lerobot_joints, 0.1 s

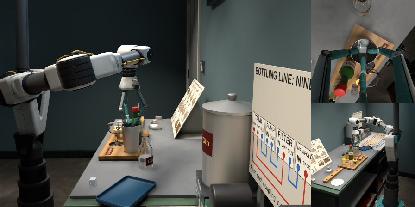R joints 110 37 -91 101 -77 95 66, 484 -80 159, 0 0 -100, -100 4 0, 21, tips 0 -20 199, 17 10 200, -10 5 198. Torso joints 291. Base. Camera 615 -1276 481, -2 98 -19, 100 2 -2
{"j1.pos": 110.0, "j2.pos": 37.4, "j3.pos": -91.5, "j4.pos": 101.4, "j5.pos": -76.8, "j6.pos": 95.3, "j7.pos": 66.5, "grip.pos": 12, "thumb_x.pos": 0.0, "thumb_y.pos": -20.0, "thumb_z.pos": 199.1, "index_x.pos": 16.9, "index_y.pos": 10.3, "index_z.pos": 199.7, "middle_x.pos": -9.6, "middle_y.pos": 5.5, "middle_z.pos": 197.6, "t1.pos": 290.8, "forward.pos": 0.0, "left.pos": 0.0, "turn_left.pos": 0.0}

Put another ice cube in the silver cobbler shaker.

{"j1.pos": 110.1, "j2.pos": 37.4, "j3.pos": -91.5, "j4.pos": 101.4, "j5.pos": -76.8, "j6.pos": 95.3, "j7.pos": 66.5, "grip.pos": 15, "thumb_x.pos": 0.0, "thumb_y.pos": -21.1, "thumb_z.pos": 199.0, "index_x.pos": 17.9, "index_y.pos": 10.8, "index_z.pos": 199.7, "middle_x.pos": -13.7, "middle_y.pos": 8.2, "middle_z.pos": 198.0, "t1.pos": 290.8, "forward.pos": -0.1, "left.pos": -0.2, "turn_left.pos": 0.0}
